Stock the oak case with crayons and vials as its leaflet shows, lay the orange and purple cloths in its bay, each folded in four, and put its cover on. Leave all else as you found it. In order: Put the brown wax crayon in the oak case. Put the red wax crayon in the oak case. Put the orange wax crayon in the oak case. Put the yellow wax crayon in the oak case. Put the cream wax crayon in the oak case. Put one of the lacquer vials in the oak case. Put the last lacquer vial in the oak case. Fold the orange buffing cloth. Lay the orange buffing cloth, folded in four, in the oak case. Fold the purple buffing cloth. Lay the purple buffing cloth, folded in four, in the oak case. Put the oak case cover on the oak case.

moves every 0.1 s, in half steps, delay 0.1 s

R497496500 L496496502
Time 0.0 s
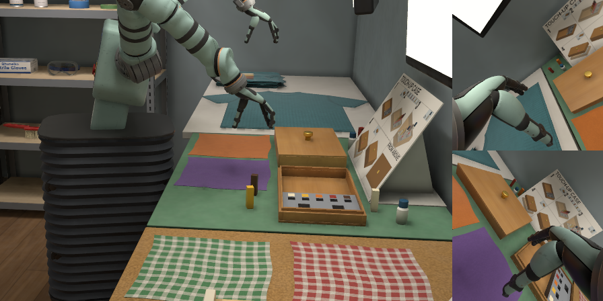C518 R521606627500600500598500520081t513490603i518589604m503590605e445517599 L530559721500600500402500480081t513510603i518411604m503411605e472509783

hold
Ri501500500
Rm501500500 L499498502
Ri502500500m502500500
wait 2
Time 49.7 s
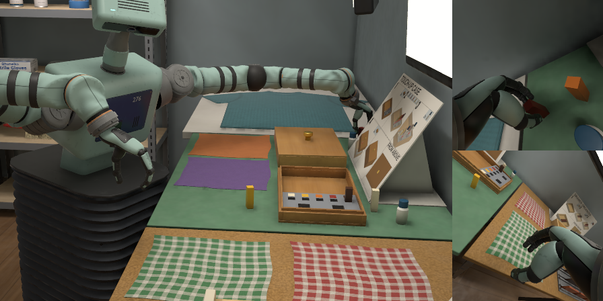C518 R455608519500600500595500467044t513511604i520567605m505568605e358560523 L618633711500600500412500453027t513481604i520441605m505441605e525590722

Lt500496500i500505500m500505500
Lt500497500i500505500m500505500
Lt500497500i500505500m500505500
Lt500497500i500505500m500505500
Lt500497500i500505500m500505500
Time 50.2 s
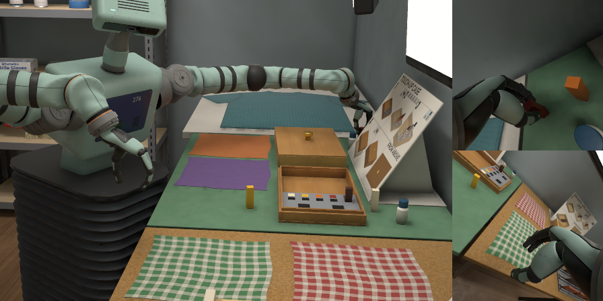C518 R455608519500600500595500467044t513511604i520567605m505568605e358560523 L618633711500600500412500453015t513476604i520448605m505449605e525590722

Lt499500500i500501500m500501500
Lt500496499i499501499m500501499
Lt501491498i499503499m500503498
Lt501490498i499504499m500504498
L497492500t501490498i499505499m500505498
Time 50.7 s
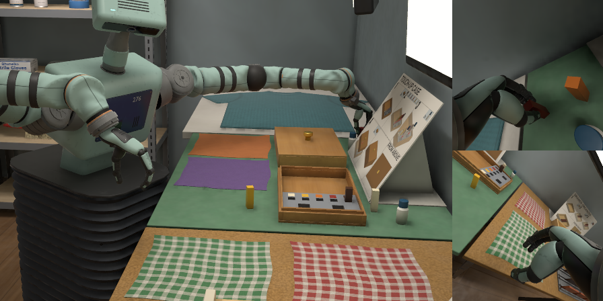C518 R455608519500600500595500467044t513511604i520567605m505568605e358560523 L618633711500600500412500453012t513475604i520450605m505450605e525590722

L497468500i499506498
L496438499500502500500
L493412500503514500500
L484402498504526498500e491454513
L454424492505534496500
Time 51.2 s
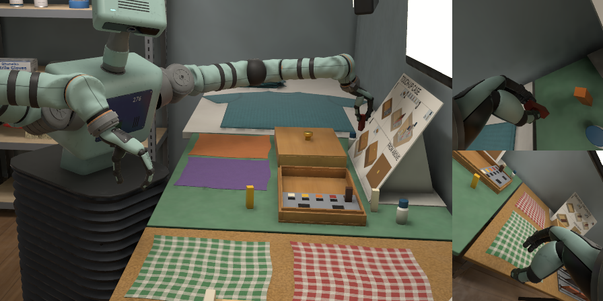C518 R455608519500600500595500467044t513511604i520567605m505568605e358560523 L617618711501600501409501460012t513475605i520451605m506450605e524585722

L422456486505536496500
L401478477505536496500
L391492467504536498500e412334490
L392498459503536500500e425386482
L405498451502536501500e439432489
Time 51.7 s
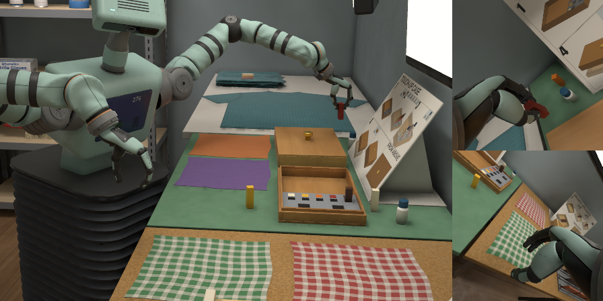C518 R455608519500600500595500467044t513511604i520567605m505568605e358560523 L595610705507600506401507492012t513475605i520451605m506451605e505551729

L428502435500536500500
L447500419498536496500
L463500406498536496500
L476498395499536494500
L482500390499536494500
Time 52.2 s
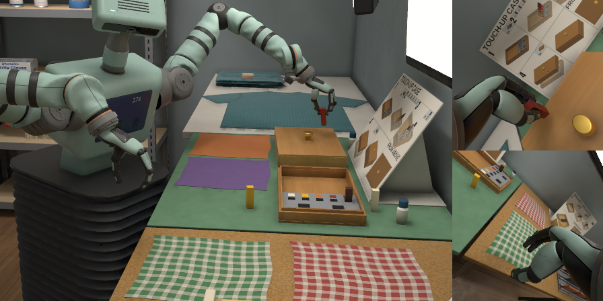C518 R455608519500600500595500467044t513511604i520567605m505568605e358560523 L580610683513599505404511526012t513475605i520451605m506451605e495540728

L485500389498536496500
L486500388496536495500t501490497i500504499
L485498389497536493500
L486498395497534493500e592690511
Re502510494 L489498397496532492500
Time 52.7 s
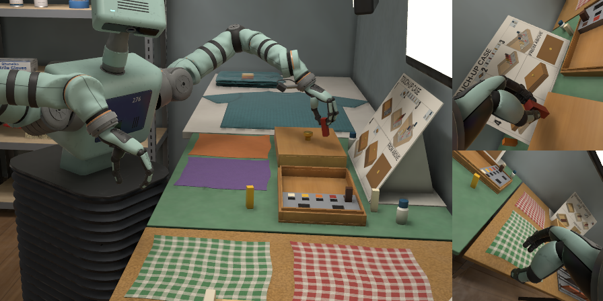C518 R455608519500600500595500467044t513511604i520567605m505568605e358559523 L576611650519598499420516558012t513475604i521450606m506450605e514570731

L488498389497534493500
L484498386497536493500
L483496388499536492500
L484496391499534492500
L485496392497534493500
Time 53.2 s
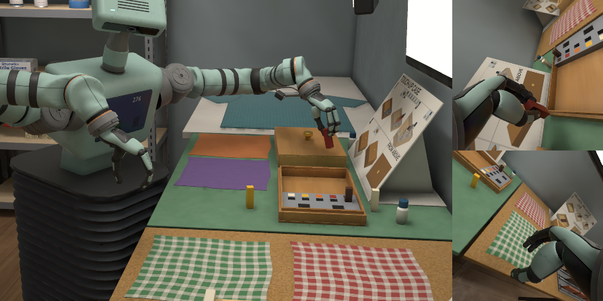C518 R455608519500600500595500467044t513511604i520567605m505568605e358560523 L572611619523597491444521580012t513475604i521450606m506450605e530594711

L487498393497534493500
L487498393497534493500
L485498392497534493500
L485498392497534493500
L489498394497534493500
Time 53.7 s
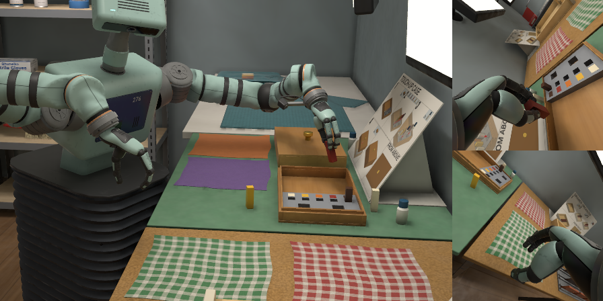C518 R455608519500600500595500467044t513511604i520567605m505568605e358559523 L569611592524596484471523593012t513475604i521450606m506450605e535600690

L489502397497534493500
L490510407497532493500
L492528438497528493500
L497544469496524495500
L501548491495520497500
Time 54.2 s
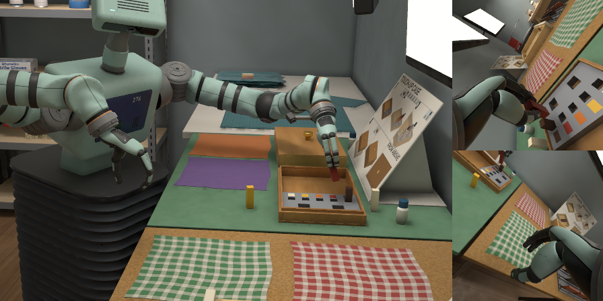C518 R455608519500600500595500467044t513511604i520567605m505568605e358559523 L566615568523594476502525597012t513475604i521450606m506450605e535602667

L500544503496514499500
L501526506496508499500
L500506503498502499500
hold
hold
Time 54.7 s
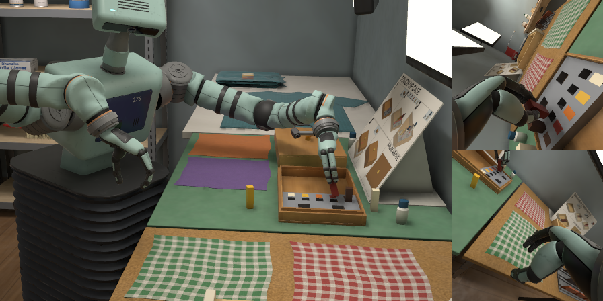C518 R455608519500600500595500467044t513511604i520567605m505568605e358559523 L567623567522593471511527596012t513475604i521450606m506450605e533608666

hold
hold
L499496504
L500496507
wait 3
L500502500506500502500
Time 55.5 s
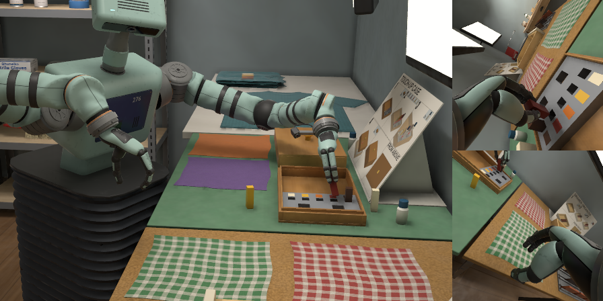C518 R455608519500600500595500467044t513511604i520567605m505568605e358559523 L567623568522593471511527596012t513475604i521450606m506450605e533608666

L498508499509500504500
L498508499
L499504502
L498502506
L495500507500500500500t502490497i499505498
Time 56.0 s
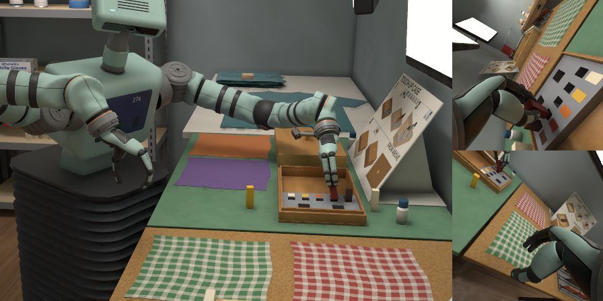C518 R455608519500600500595500467044t513511604i520567605m505568605e358559523 L567625567520595475510523597012t513475604i521450606m506450605e533608664

L495498507
L495498507502500501500
L500498500510500510500
L506498495520500517500
L510500490523500519500
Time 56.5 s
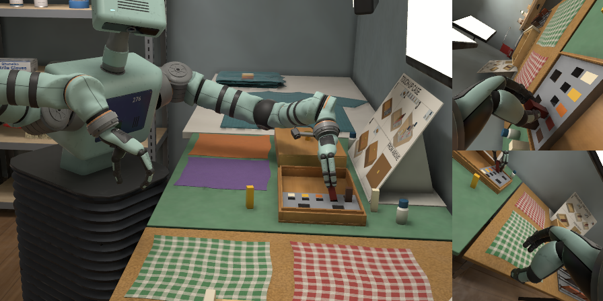C518 R455608519500600500595500467044t513511604i520567605m505568605e358559523 L566626568517596479510520598012t514475604i521450605m506450605e533607663

L508500489522500521500
L510498490522500521500
L509498491523500519500
L505500493516500511500
L500504497508498506500
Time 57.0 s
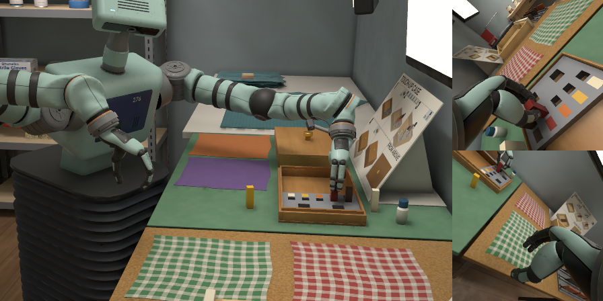C518 R455608519500600500595500467044t513511604i520567605m505568605e358559523 L569627565498600500508500600012t514475604i521450605m506450605e529593644

L499506502502498501500
L497506505498500496500
L495508507496500495500
L495510507495500497500
L495508507497500498500
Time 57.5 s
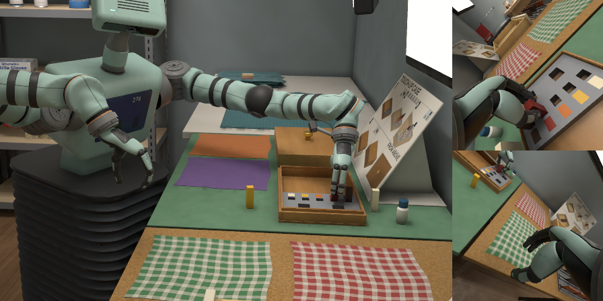C518 R455608519500600500595500467044t513511604i520567605m505568605e358559523 L569630565497600503508497600012t514475604i521450605m506450605e527592641

L497506505
hold
hold
hold
Lt500492498i499504499m499503499
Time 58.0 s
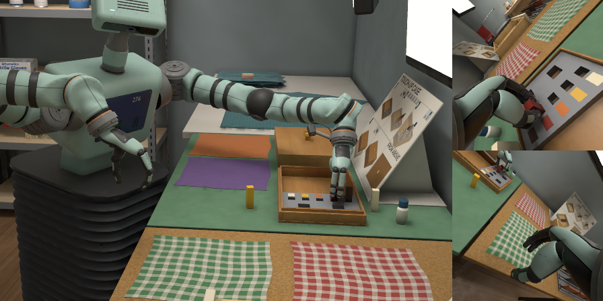C518 R455608519500600500595500467044t513511604i520567605m505568605e358559523 L569631565498600501508499600012t514475604i521450605m506450605e528595643

Lt500497500i500501500m500501500
Lt500501500i500499500m500499500
Lt500501500i500499500m500499500
Lt500502500i500498500m500498500
Lt500502500i500497500m500497500
Lt500505500i500493500m500493500
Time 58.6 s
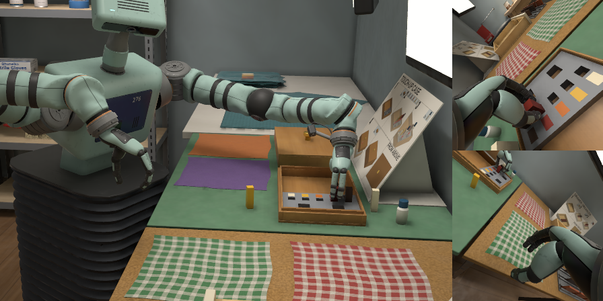C518 R455608519500600500595500467044t513511604i520567605m505568605e358559523 L569632565498600502508499600015t514477605i521449606m506449605e528595643

Lt500506500i500492500m500492500
Lt499503500
Li499497500
hold
hold
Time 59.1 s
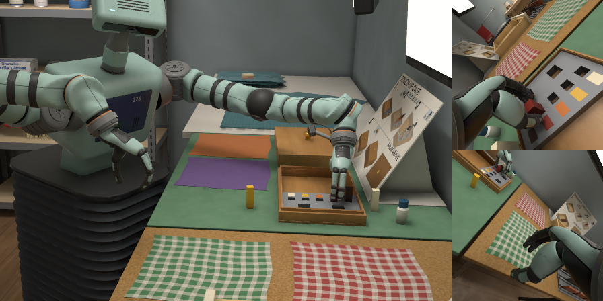C518 R455608519500600500595500467044t513511604i520567605m505568605e358559523 L569631565498600502508499600029t513482605i520440606m506440606e528595643

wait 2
L497490505
L497468505
L499444512500498500500
L507438542500492500500
L515446576498486499500
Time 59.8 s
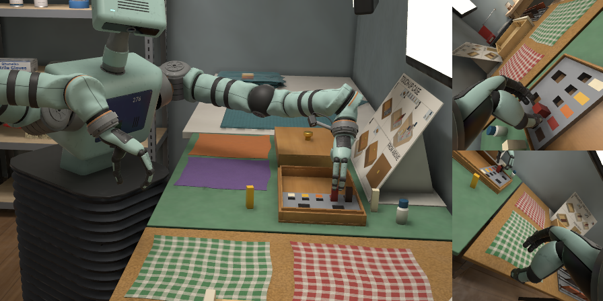C518 R455608518500600500595500467044t513511604i520567605m505568605e358559523 L570622568498600502505498600029t513482605i520440606m506440606e530592647

L515468601498482499500
L509486612499482502500
L507496612500482503500
L507496612502482501500
L507496612502482501500
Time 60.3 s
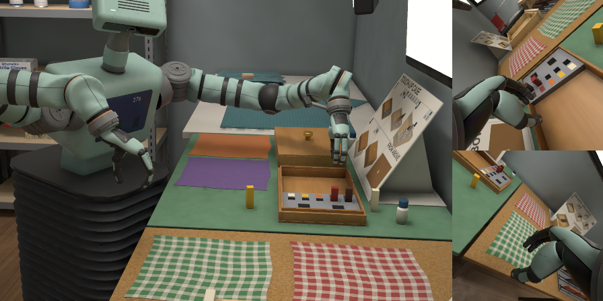C518 R455608519500600500595500467044t513511604i520567605m505568605e358559523 L573618597499600500488499599029t513482605i520440606m506440606e537597678

L507498612500482503500
L507498612500482503500
L507496612502482501500
L507496612500482500500
L507498612500482500500
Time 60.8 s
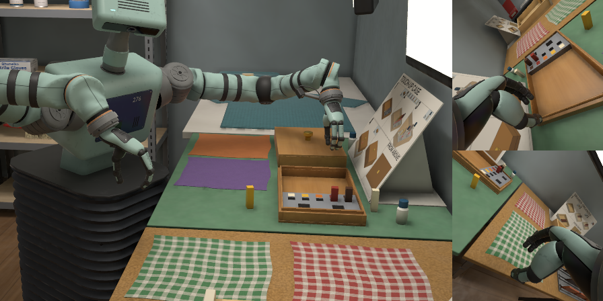C518 R455608519500600500595500467044t513511604i520567605m505568605e358559523 L576617627499600500471500596029t513482605i520440606m506440606e532595707

L507498612502482501500
L507496612500480503500
L505496611499480502500
L505496611500482500500e448440566
L506496607503482500500e446432553
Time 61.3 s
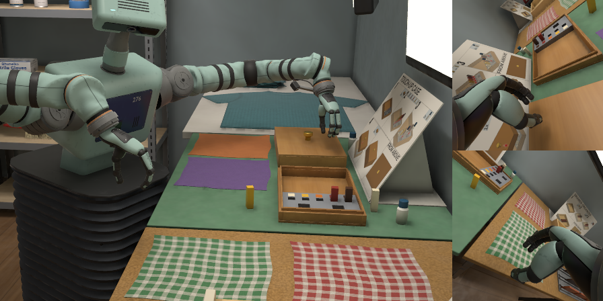C518 R455608519500600500595500467044t513511604i520567605m505568605e358560523 L578617657499600499454500589029t513482605i520440606m506440606e518583730

L506496599503484500500e457476541
L503498600502484501500e465528536
Re501512496 L505498608502482501500
L509496612500480500500
L518496610501478498500
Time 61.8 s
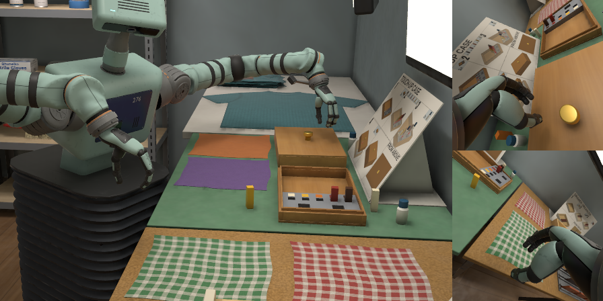C518 R455608519500600500595500467044t513511604i520567605m505568605e358560523 L581617685499600499440501580029t513482605i520440606m506440606e507587741

L543502589503476500500
L571506559502474501500
L583508524502476501500
L582506499503480500500
L583502490502482497500e560516435
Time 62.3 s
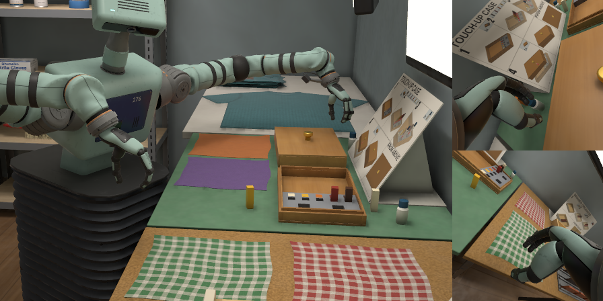C518 R455608519500600500595500467044t513511604i520567605m505568605e358560523 L599619698498600499425499566029t513482605i520440606m506440606e514583735

L593502482501482496500e575550411
L594508471501482496500e580544390
L576506468502486497500
L552502475504490498500
L523498484
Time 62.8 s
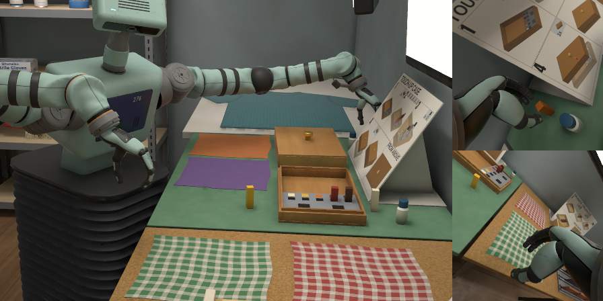C518 R455608519500600500595500467044t513511604i520567605m505568605e359560523 L620621693499600499417500555029t513482605i520440606m506440606e529591714

hold
hold
L498496499
hold
hold
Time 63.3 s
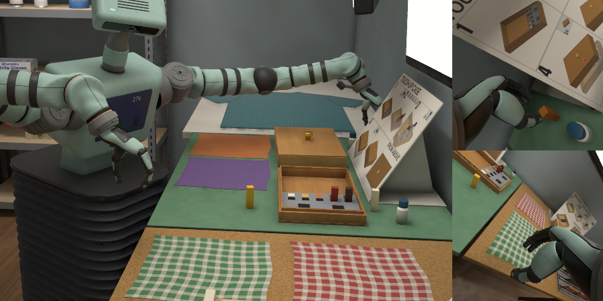C518 R455608519500600500595500467044t513511604i520567605m505568605e358560523 L622621692500600500416500554029t513482605i520440606m506440606e532590708

hold
L496496499
L494496498
L492496497
hold
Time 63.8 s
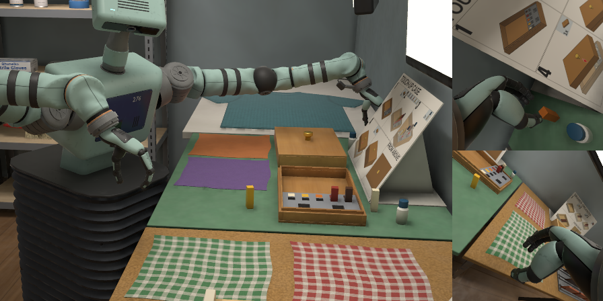C518 R455608519500600500595500467044t513511604i520567605m505568605e358560523 L621621691500600500416500554029t513482605i520440606m506440606e532590708

hold
L497498500
L497512500
L496526502
L496532502
L497532500
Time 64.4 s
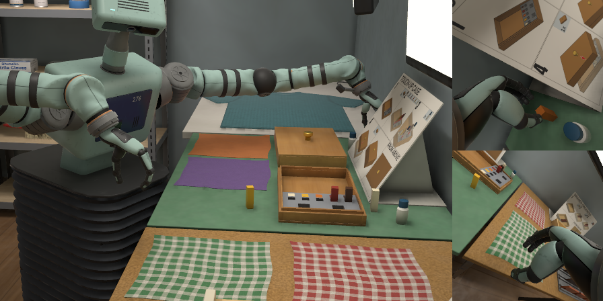C518 R455608519500600500595500467044t513511604i520567605m505568605e358560523 L621626692500600500416500554029t513482605i520440606m506440606e531593709

L496530499
L496524499
L494512501
hold
L497496500
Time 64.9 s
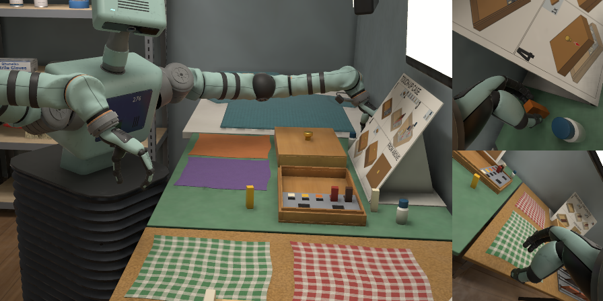C518 R455608519500600500595500467044t513511604i520567605m505568605e358560523 L621633691500600500416500554029t513482605i520440606m506440606e530595710

hold
hold
Lt500496500i500504500m500503500
Lt500494500i500506500m500506500
Lt500494500i500506500
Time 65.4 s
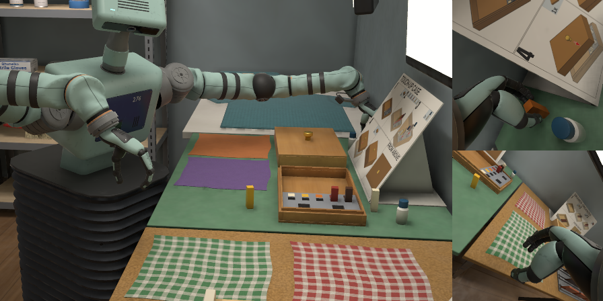C518 R455608519500600500595500467044t513511604i520567605m505568605e358560523 L621633691500600500416500554023t513479605i520443606m506443606e531595710

Lt500495500i500506500m500506500
Lt500495500i500506500m500506500
Lt500495500i500506500m500506500
Lt500499499i500502499m500502499
Lt500494498i500502499m500502499
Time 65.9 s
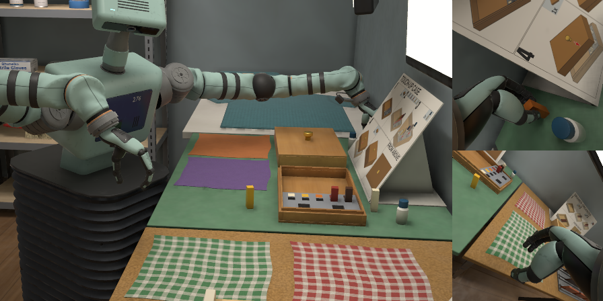C518 R455608519500600500595500467044t513511604i520567605m505568605e358560523 L621632691500600500416500554013t513475605i520450606m506449606e531595710

Lt501489497i499504498m499503498
Lt501488497m499504498
L496492499i499505498m499505498
L496468499i499506498m500505498
L494438501
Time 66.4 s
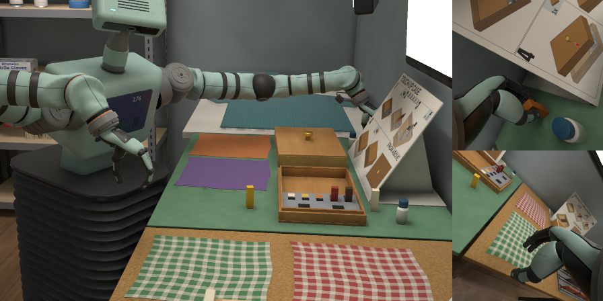C518 R455608519500600500595500467044t513511604i520567605m505568605e358560523 L621630691500600500416500554012t513474605i520449605m505449605e531594710

L492412501500506497500
L484400506499514494500
L451426517500516493500
L417458527500518493500
L404482528501518496500
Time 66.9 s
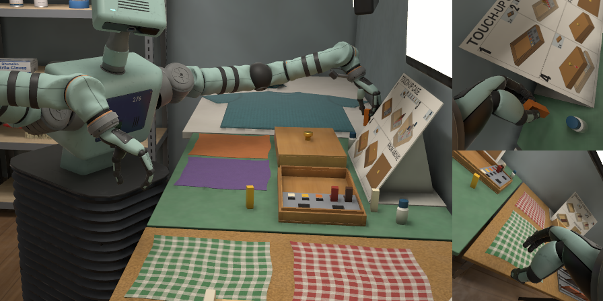C518 R455608519500600500595500467044t513511604i520567605m505568605e358560523 L612611695505600501423504563012t513474605i520450605m505449605e524587723

L409494522498516499500e431488584
L410500513498516499500e444528563
L401502506500518497500e440558558
L399498490498520496500
L412496458498522496500
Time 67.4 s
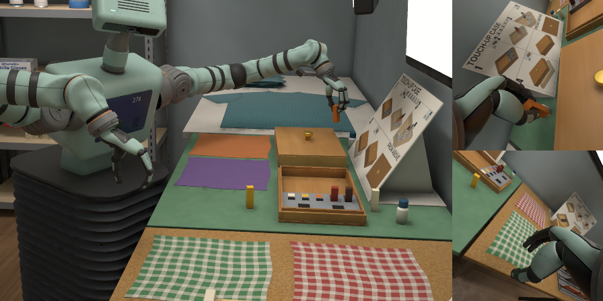C518 R455608519500600500595500467044t513511604i520567605m505568605e358559523 L587610697511599499434508575012t513474605i520450605m505449605e506595742

L434498424498522496500
L457498401495520497500
L473498393495518497500
L478498392495518497500
L478498392495518497500
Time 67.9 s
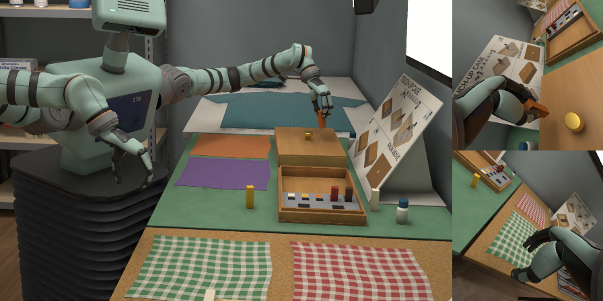C518 R455608519500600500595500467044t513511604i520567605m505568605e358560523 L577610674515599495448512584012t513474605i520450605m505449605e506595742

L477498391495518497500
L477496393496516495500e539470462
Re501512496 L479496395495516494500e542484454
L480498393493518495500e548506446
Re502508494 L480498393493518495500e553534435
